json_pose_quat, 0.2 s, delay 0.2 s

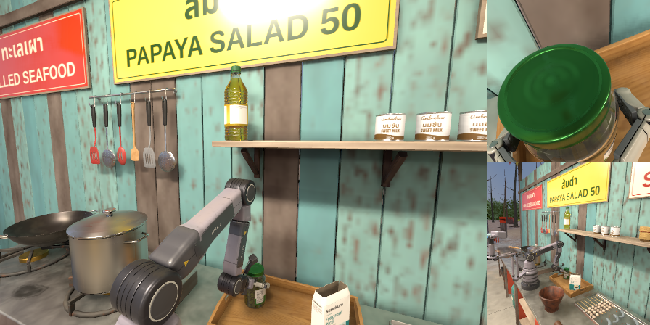R 364 265 87, 71 51 -49, 58 -81 0, 91. Camera 17 -415 630, 40 91 -11, 92 -40 0
{"arm": {"position": [0.364, 0.265, 0.087], "rotation": [0.154, -0.820, -0.266, -0.483], "gripper": 0.091}}

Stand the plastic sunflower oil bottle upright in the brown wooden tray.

{"arm": {"position": [0.356, 0.259, 0.093], "rotation": [0.150, -0.826, -0.268, -0.473], "gripper": 0.092}}
